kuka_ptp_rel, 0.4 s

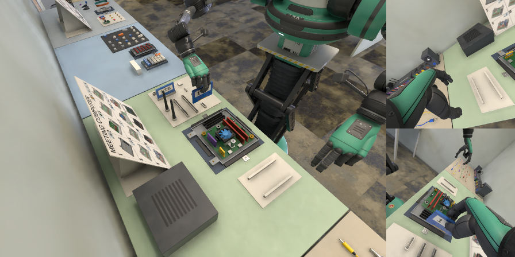R joints 39 58 -43 110 94 -67 -45, 411 -148 171, 1 8 -100, 16 98 8, 0, tips 16 39 123, 25 54 125, 6 54 125, -10 43 56, -22 41 51. L joints -6 57 12 129 49 -79 26, 413 328 212, 0 -1 -100, -100 1 0, 68, tips 16 -5 125, 23 -88 126, 6 -89 126, -10 -40 66, -21 -39 59. Torso joints 380. Base. Camera 846 295 703, -39 -47 -79, -72 69 -5

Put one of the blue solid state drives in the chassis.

R: PTP_REL {A1 -1.60, A2 -8.60, A3 -6.08, A4 -1.95, A5 -9.97, A6 4.66, A7 3.51}
R: GRIP(0.0)
L: PTP_REL {A1 0.02, A2 0.01, A3 -0.03, A4 0.11, A5 -0.05, A6 -0.06, A7 0.09}
L: GRIP(68.3)
